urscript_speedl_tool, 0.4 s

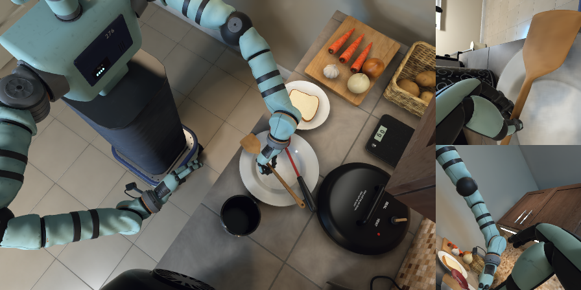R -79 803 184, 67 57 48, 47 -82 32, 81, tips 13 -10 103, 18 88 105, 3 89 106. L 174 938 230, 39 87 -30, 81 -17 56, 5, tips 13 -30 104, 18 -47 106, 4 -48 105. Camera 989, 0 95 31, 100 0 0

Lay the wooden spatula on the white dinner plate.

speedl(in_tool([0.000, 0.000, 0.000, 0.00, 0.00, 0.00]), a=5) # right
rq_move(0) # right
set_thumb([0.000, 0.000, 0.000]) # right
set_index([0.000, 0.000, 0.000]) # right
set_middle([0.000, 0.000, 0.000]) # right
speedl(in_tool([0.017, -0.007, 0.035, 0.01, -0.01, 0.01]), a=5) # left
rq_move(255) # left
set_thumb([-0.002, 0.005, 0.002]) # left
set_index([0.001, -0.003, 0.002]) # left
set_middle([0.000, -0.003, 0.003]) # left
